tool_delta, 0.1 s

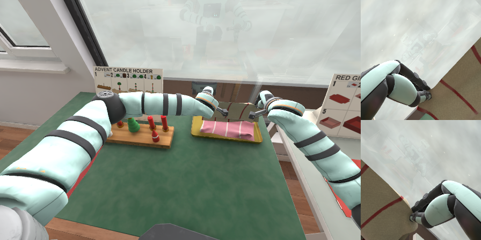R 327 393 463, 10 86 50, 17 -51 84, 0, tips 12 27 105, 18 38 104, 5 40 106. L 113 394 506, 9 86 50, -17 51 -85, 0, tips 13 -30 104, 18 -39 104, 6 -39 104. Base. Head 15 38. Camera 587, -3 72 69, 100 4 0

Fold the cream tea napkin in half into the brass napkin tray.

R501533524491501500500t504529487i497484491m500489494 L498466524509501501500t503473488i497516491m498506496 B500500500 E501500
